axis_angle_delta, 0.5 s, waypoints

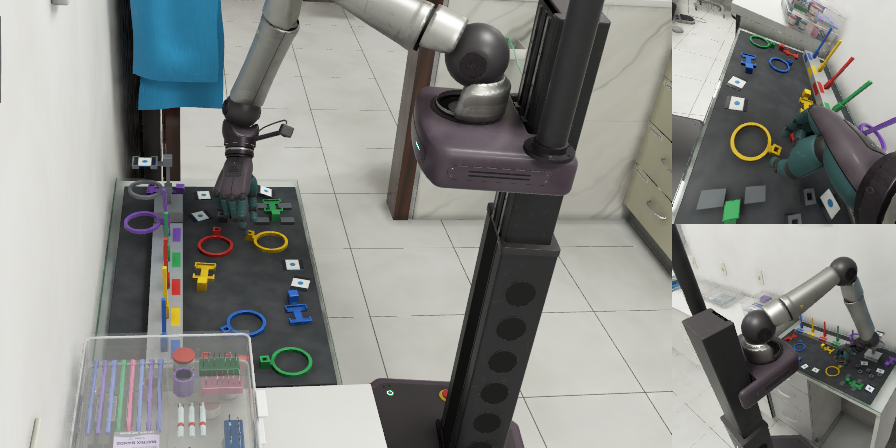R 460 -46 847, -23 6 -97, 27 96 0, 22, tips 15 21 125, 15 72 126, 6 43 74, -10 41 66, -21 39 59. Base. Camera 403 1453 1812, -7 -84 -54, -100 2 9

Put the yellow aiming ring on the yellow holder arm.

position: 0.1 0.1 -2.4; rotation: 0.15 0.73 -0.66 0.8; gripper: 0.4; thumb: 0.0 1.0 -0.1; index: 0.0 -1.4 0.0; middle: 0.0 0.0 -0.1; ring: 0.0 0.0 0.0; little: 0.0 0.0 0.0
base: 0.0 0.0 0.0
